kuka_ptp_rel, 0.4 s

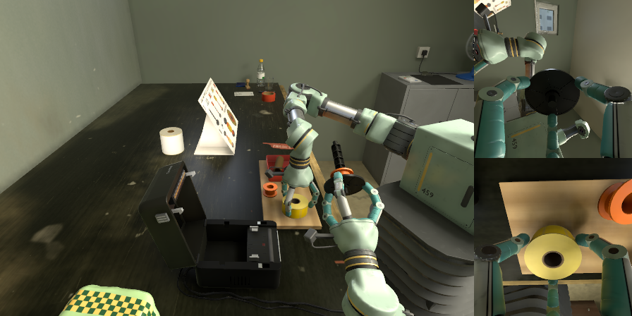R joints 112 53 -110 124 -110 98 0, 401 -250 868, 0 0 -100, -79 -61 0, 83, tips 0 -50 147, 42 24 147, -43 25 147. L joints 45 17 -29 100 -58 72 -48, 421 -25 1081, -34 -84 42, 60 15 78, 80, tips 0 47 146, 42 -25 146, -42 -25 146. Torso joints 237. Base. Camera 824 402 1456, -28 -83 -48, -94 33 -1

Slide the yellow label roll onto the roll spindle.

R: PTP_REL {A1 0.29, A2 -0.13, A3 0.13, A4 -0.18, A5 0.27, A6 0.26, A7 -0.20}
R: GRIP(63.2)
R: SET_thumb({thumb_x 0.0, thumb_y 17.9, thumb_z -2.9})
R: SET_index({index_x -21.7, index_y -12.6, index_z -5.9})
R: SET_middle({middle_x 22.5, middle_y -12.6, middle_z -5.6})
L: GRIP(65.2)
